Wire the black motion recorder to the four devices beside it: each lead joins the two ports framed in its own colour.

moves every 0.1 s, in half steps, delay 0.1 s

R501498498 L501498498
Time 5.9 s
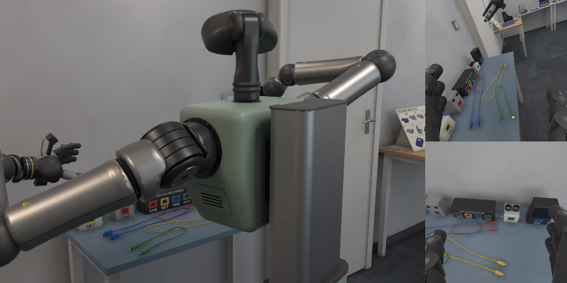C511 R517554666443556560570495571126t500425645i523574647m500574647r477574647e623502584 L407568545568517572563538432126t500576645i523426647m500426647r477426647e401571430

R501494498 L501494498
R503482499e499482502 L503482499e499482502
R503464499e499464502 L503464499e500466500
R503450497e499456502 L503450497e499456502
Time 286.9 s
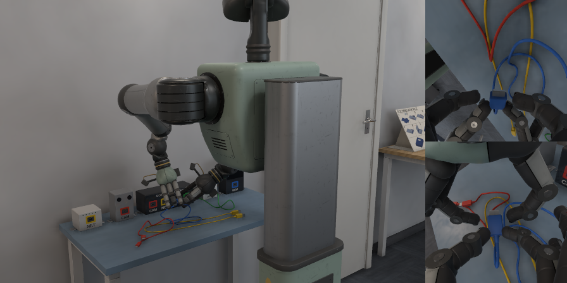C511 R466629644421557479492524597012t500484643i523578645m500514645r477577645e588596623 L459632641529593479489526596036t500528629i523398630m500474631r477398629e436526590

L496484500
L490466505
R500498498 L483450507
R506496502502502500500 L476450500500498500500
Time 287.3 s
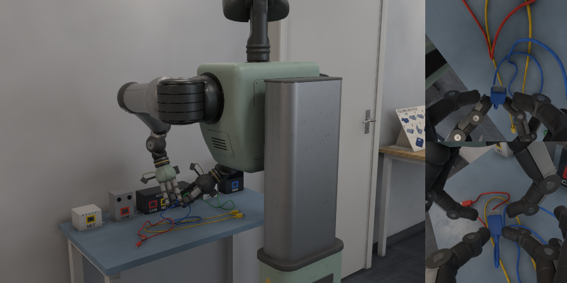C511 R466629644421557479492524597012t500484643i523578645m500514645r477577645e588596623 L458627643529593479489525596036t500528629i523399630m500474631r477398629e435521590

R512492507502504500500 L469462486502494502500
R523486514502508500500 L451476462506486502500
R535480521504514498500 L436488441508480503500
R550476532504518498500 L427494428510476503500
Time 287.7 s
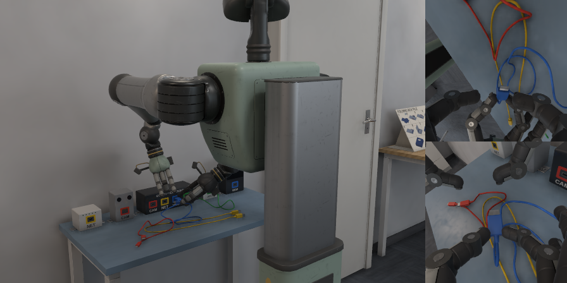C511 R470627647420557483496523597012t500484643i523578645m500514645r477577645e593596622 L449620638529594483481523596036t500528629i523399630m500474631r477398629e421517580

R561472541504522498500 L427496426510476503500
R572472552506526498500 L425496426510474505500
R578476558506528496500 L425496426510474505500
R578480562506528496500 L425496428510474505500
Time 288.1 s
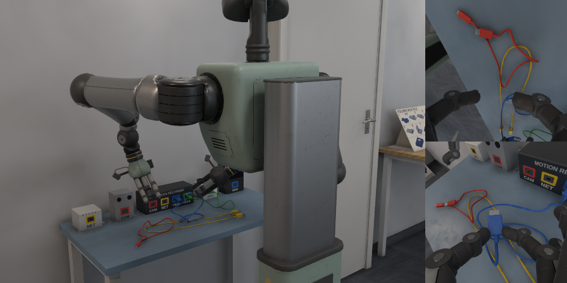C511 R484622658419559500514519597012t500484643i523578645m500514645r477577645e606593618 L433619623528596496463515592036t500528629i523399630m500474631r477398629e402516557

R577484564506528498500 L423498428510474505500e452496394
R577490568506528498500 L425498428510476505500e460492395
R575492570506528496500 L431496431510478503500
R571498570506526496500 L448498448508482503500
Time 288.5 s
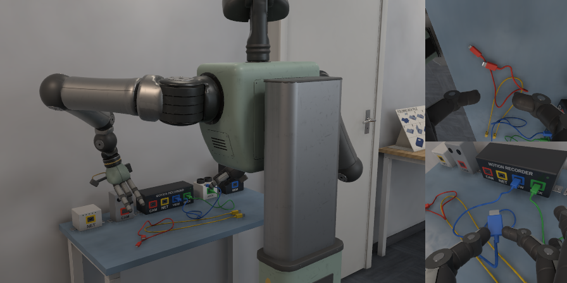C511 R501619673422560519534514593012t500484643i523578645m500514645r477577645e617588614 L417619608524597508446507584036t500528629i523399630m500474631r477398629e393515533

R571504574506526496500 L466498467504488502500
R566510577506526498500 L485498485
R564514581508528499500 L496498496500498500500
R562518579508530497500
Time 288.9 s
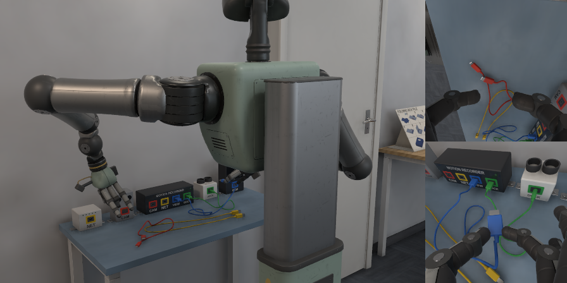C511 R516620689429560536551509585012t500484643i523578645m500514645r477577645e621587611 L410619602523597513440504580036t500528629i523399630m500474631r477398629e392516526

R558522579508532497500
R552528578508532497500
R548536580506532496500
R540542581506530496500
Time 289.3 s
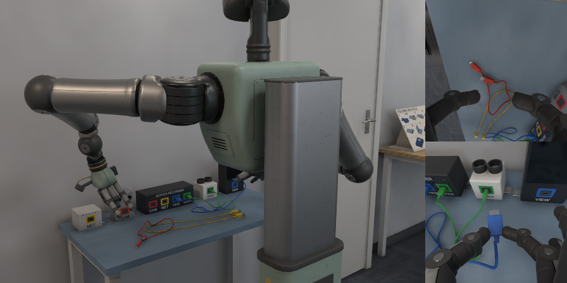C511 R528626707441560554570504572012t500484643i523578645m500514645r477577645e618590609 L410619602523597513440504580036t500528629i523399630m500474631r477398629e392516526

R532546583506526496500
R516546577504516498500
R501544572
R486532557502502500500
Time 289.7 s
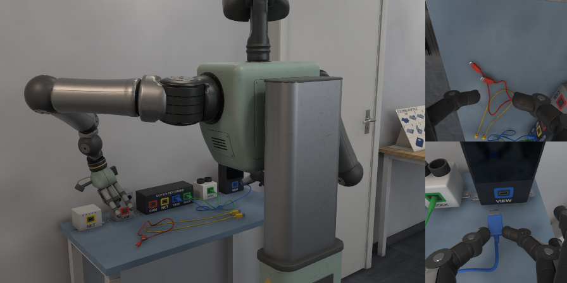C511 R534637725451559564580501560012t500484643i523578645m500514645r477577645e609593615 L410619602523597513440504580036t500528629i523399630m500474631r477398629e392516526

R479520543e465500541
R480510527
R489502515
R494500506
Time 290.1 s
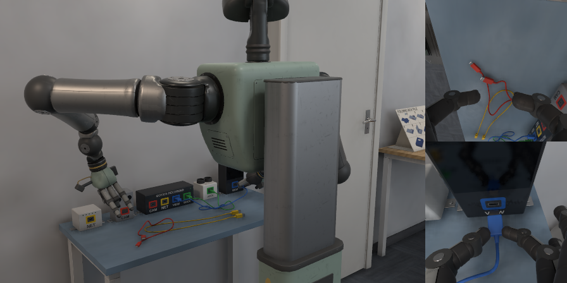C511 R530641734451558565580500560012t500484643i523578645m500514645r477577645e603593621 L410619602523597513440504580036t500528629i523399630m500474631r477398629e392516526

hold
hold
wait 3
L502500500
hold
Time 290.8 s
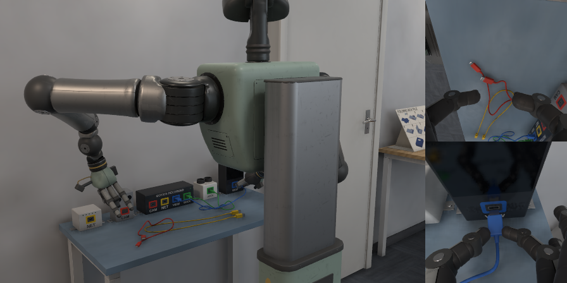C511 R529641735451558565580500560012t500484643i523578645m500514645r477577645e603593621 L410619602523597513440504580036t500528629i523399630m500474631r477398629e392516526

hold
hold
R498496498496504496500
R496496500490506493500
R496494502490506493500
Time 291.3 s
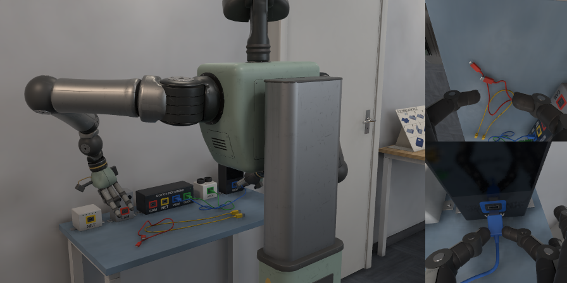C511 R529641735454562564581500558012t500484643i523578645m500514645r477577645e602593622 L410619602523597513440504580036t500528629i523399630m500474631r477398629e392516526

R496496502492504493500
R496498502
R496498506
R496498506
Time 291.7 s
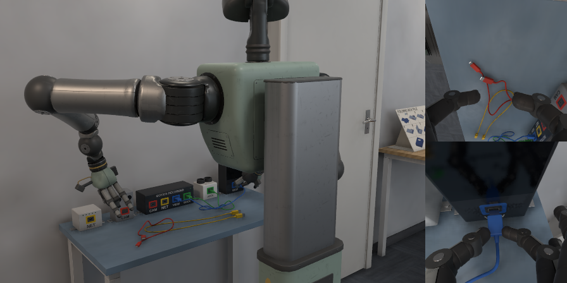C511 R528641736457565563582500557012t500484643i523578645m500514645r477577645e600592624 L410619602523597513440504580036t500528629i523399630m500474631r477398629e392516526

R496498504
hold
R498496502
hold
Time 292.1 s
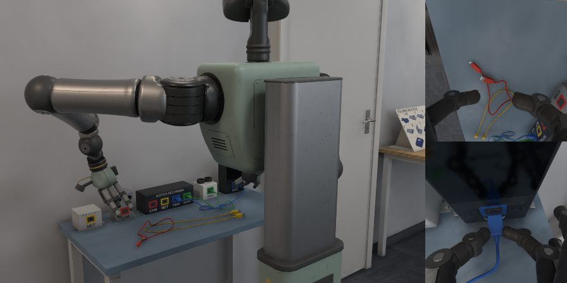C511 R528641736457565563582500557012t500484643i523578645m500514645r477577645e599592625 L410619602523597513440504580036t500528629i523399630m500474631r477398629e392516526

hold
R496496504
R495496508
R493496508
R493496510
R493498512
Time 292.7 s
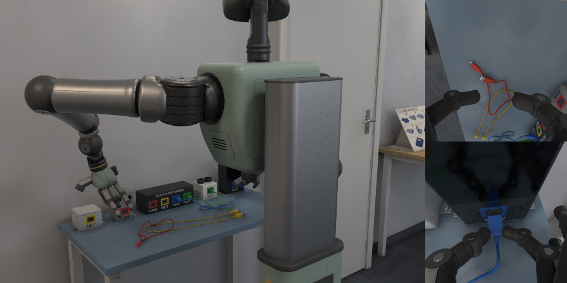C511 R527641736457565562582500557012t500485643i523578645m500515645r477577645e598592625 L411619602523597513440504580036t500528629i523399630m500474631r477398629e392516526

R491498513
R491496513
R491494515
R489494517
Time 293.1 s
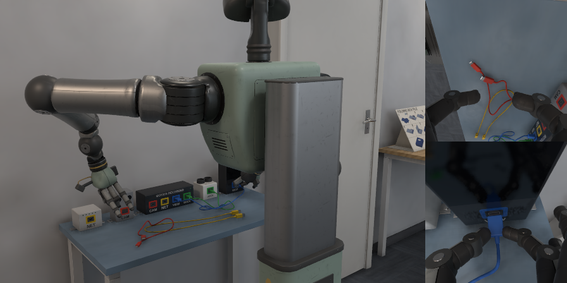C511 R527641737457566562582500557012t500485643i523578645m500515645r477577645e598592626 L411619602523597513440504580036t500528629i523399630m500474631r477398629e392516527

R487494519
hold
hold
hold
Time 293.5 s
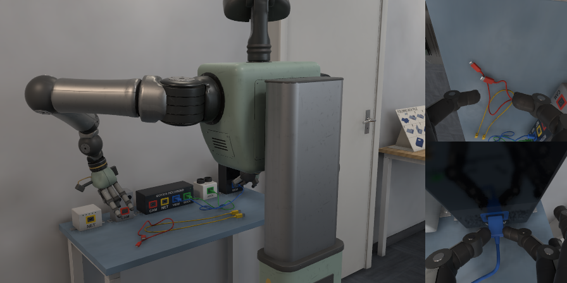C511 R526641738457566562582500557012t500485643i523578645m500515645r477577645e597592627 L410619602523597513440504580036t500528629i523399630m500474631r477398629e392516527

R497498508
R500498504
R502498500
R502498496
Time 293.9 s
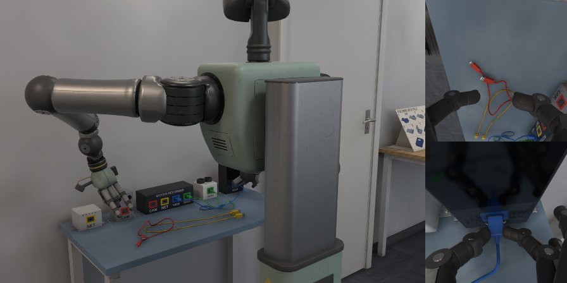C511 R526641738457565562582500557012t500485643i523578645m500515645r477577645e597592626 L410619602523597513440504580036t500528629i523399630m500474631r477398629e392516526

R504498496
R504498494
hold
hold
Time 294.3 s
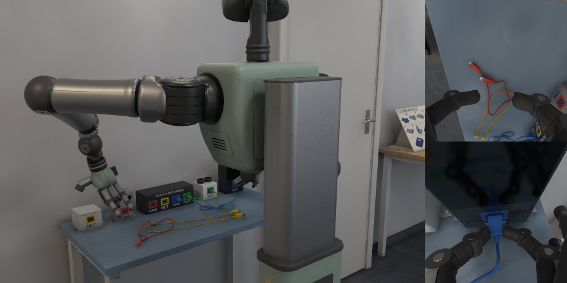C511 R526641738457565563582500557012t500485643i523578645m500515645r477577645e598592626 L410619602523597513439504580036t500528629i523399630m500474631r477398629e392516526

Rt500519491m500470484 L508506495500494500500t500496500m500504500
Rt500501500m500499500 L517516493500484500500t500495500m500505500
Rt500499500m500500501 L527528490500472500500m500505500
R504498494m500500499 L539540487502464500500t500496500
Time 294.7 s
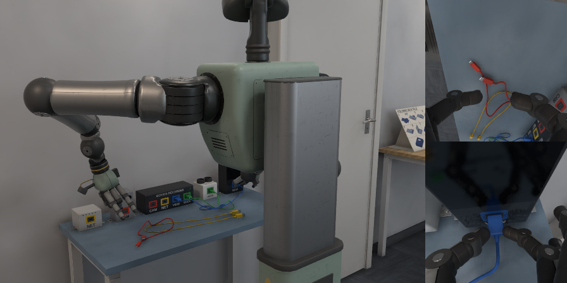C511 R527641737457565563582500557016t500482644i523578645m500517646r477577645e598592625 L413623601521597515431504572028t500524629i523399630m500478631r477398629e392518525

R507490490t500500499m500500499 L543546487502458500500t500501499m500502499
R511478483t500500499i500502499m500501499r500502499 L543546487500456500500t500498498i500501500m500507497r500501501
R514460469t500496500i500503499m500505500r500503499e529496486 L545546487500456500500t500499500i500499499m500501500r500499500e502530502
R513450455500498500500t500490501i500512494m500510501r500514493 L543546487502456500500t500498499m500503499r500500501e504530506
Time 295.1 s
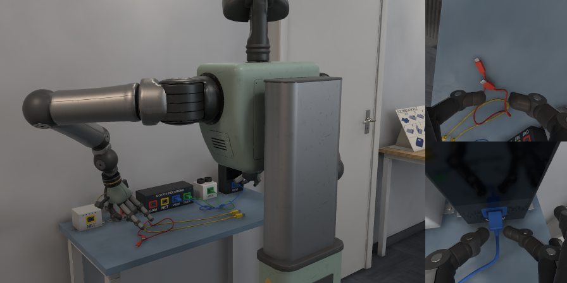C511 R529637734457565563583500557018t500482643i523580644m500518646r477579644e602592623 L423633599515597521412504547022t500523628i523401632m500483629r477398629e392526523

R493452437500492502500i500516490r500517491 L543546487502458500500t500499500i500497498m500497501r500499500
R468462423500488502500t500492501i500515490r500516490 L539546487500462500500t500499500i500496496
R448474416500486502500i500513491m500503500r500511492 L525544492500474500500i500498498
R438480413502482502500t500497501e504510474 L512542495500486500500m500499501
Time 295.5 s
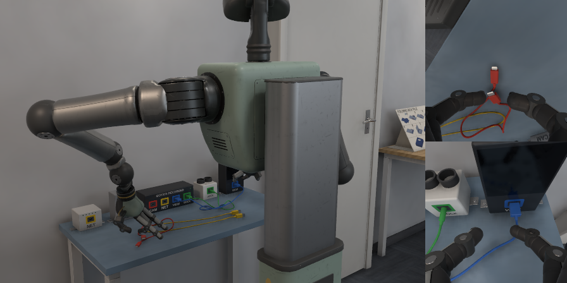C511 R523628718452564559578501563036t500473644i523597634m500526646r477597635e607593616 L430643597508597524402503521024t500522629i523398630m500480630r477398630e393533525

R436482413502482502500i500505496e502508478 L504532498
R436482413502482502500i500502498r500504496e498508478 L502522498
R438480413500482502500 L500510498502500500500
R439480411500482502500i500503497r500503497
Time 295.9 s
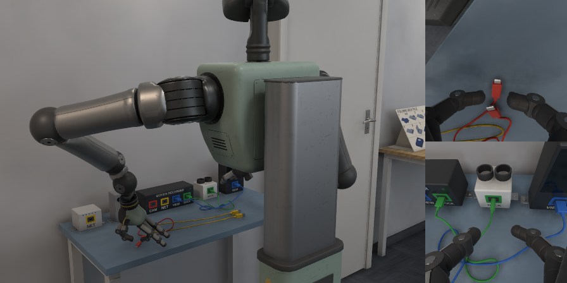C511 R509624699444563553569501572038t500471645i523600632m500527646r477599632e607595610 L431649597508597525402503519024t500522629i523398629m500480631r477399630e393536526

R436482413502482502500
R436482413502482502500
R438482413500482502500e485510489
R438482413500482502500e483510491
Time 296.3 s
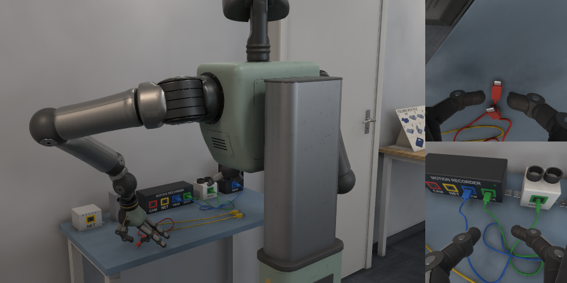C511 R495621680436562546559501581038t500471645i523600631m500527646r477599632e604598606 L430649597508596525402503519024t500522629i523398629m500480631r477399630e393536526

R438482413502482502500r500504496e477512488
R438482415502482502500e473514488
R436480413500482502500e467514487
R436480413500484502500e465512487
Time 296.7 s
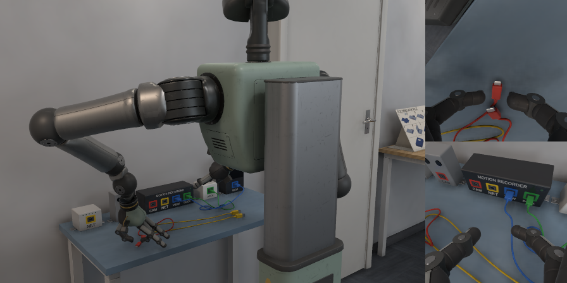C511 R481617662430561537548501588038t500471645i523600631m500527646r477600632e599601603 L431649597508596525402503519024t500522629i523398629m500480631r477399630e393536525

R436482413502482502500
R438482413502482502500
R438480413502482502500
R438482415500482502500
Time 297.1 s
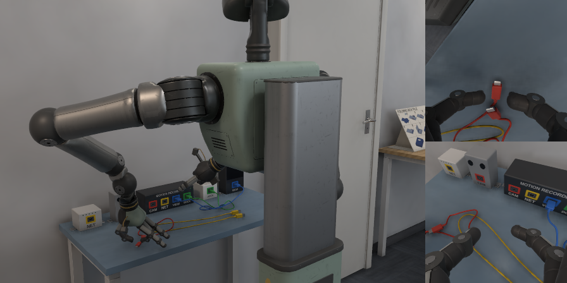C511 R467613643426560529536500593038t500471645i523600631m500527646r477600632e591603599 L430649597508596525402503519024t500522629i523398629m500480631r477399630e393536525

R438482413500482502500e456510495
R442484417502484502500e460506499 L502498500
R456486439502488502500e468504500
R471490458500492502500
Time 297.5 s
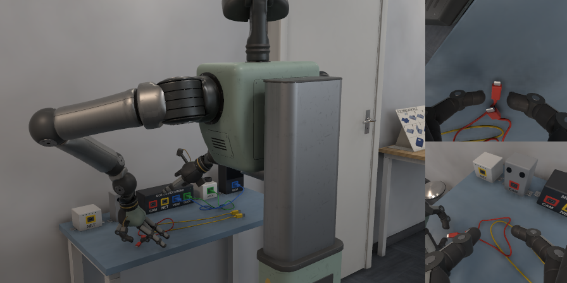C511 R454610626422559521525499597038t500471645i523600631m500527646r477600632e583605598 L430649597508596525402503519024t500522629i523398629m500480631r477399630e393536526

R488494479
R499498492500498500500
hold
hold
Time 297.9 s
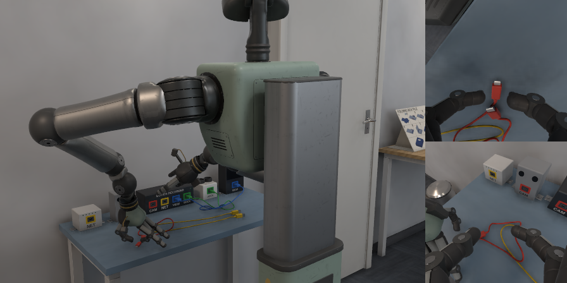C511 R452609624422559519523500597038t500471645i523600631m500527646r477600632e581605598 L430649597508596525402503519024t500522629i523398629m500480631r477399630e393536526

hold
hold
hold
R504498500 L504498500
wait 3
